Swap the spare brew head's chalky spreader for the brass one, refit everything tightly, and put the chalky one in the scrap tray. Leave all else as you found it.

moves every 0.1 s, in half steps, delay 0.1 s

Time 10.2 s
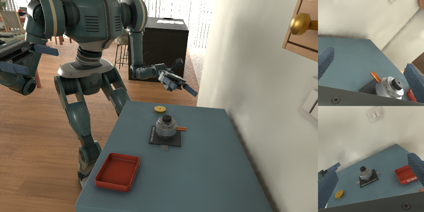C527 R425544389598507479478518404110e359590455 L534579434549508413422459452110e476597544

B493475521
B494480517
B496485513
B498490508
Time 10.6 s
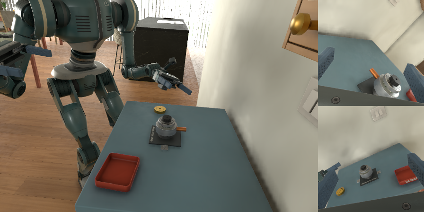C527 R423544384599507485484518403110e353590446 L529579436554508416425459448110e464597542

B499495504
B501497503
B503494506
B505488512
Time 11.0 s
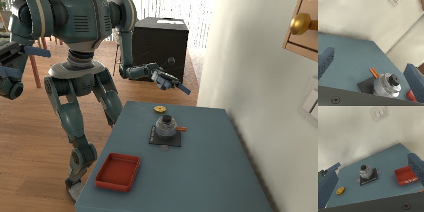C527 R424544383599507486485518403110e352590443 L529579436556508417426459447110e461597541

B507482517
B509477521
B510472525
B512469528
